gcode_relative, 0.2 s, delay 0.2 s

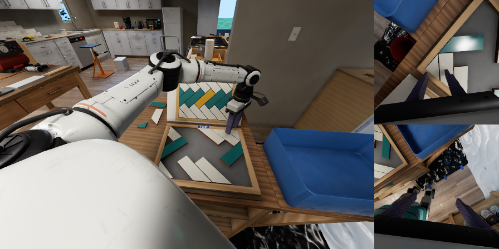R 300 -223 308, 0 0 -100, 0 -100 0, 128. L 602 231 61, 0 0 -100, -100 2 0, 53. Base. Head 46 42. Camera 128 60 493, 52 53 -67, 72 -70 0

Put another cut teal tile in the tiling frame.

T2 G91 G1 X-32.7 Y42.2 Z7.6 A0.1 B0.3 C9.5 S44.2
